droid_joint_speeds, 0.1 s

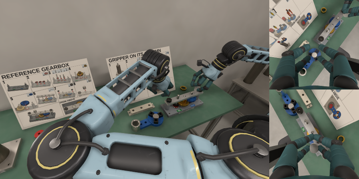R joints 69 53 -69 126 -103 74 -79, 427 -79 160, 22 39 -90, 86 -51 0, 0, tips 19 -5 128, 19 5 127, -19 17 131, -19 -18 130. L joints 88 69 -80 131 -91 68 -79, 427 142 207, 30 -38 -88, -79 -61 -1, 20, tips 18 18 131, 19 -18 131, -19 -17 131, -19 18 131. Torso joints 656. Base. Camera 71 406 588, 70 -27 -66, -38 -93 -3

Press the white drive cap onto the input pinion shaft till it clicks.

[0.13, -0.79, -0.15, -0.50, -0.23, 0.10, 0.27, 1.00, 0.000, 0.000, 0.000, 0.000, 0.000, 0.000, 0.000, 0.000, 0.000, 0.000, 0.000, 0.000, 0.00, 0.00, 0.00, 0.00, 0.00, 0.00, 0.00, 0.82, 0.000, 0.000, 0.000, 0.000, 0.000, 0.000, 0.000, 0.000, 0.000, 0.000, 0.000, 0.000, 0.000, 0.000, 0.000, 0.00]
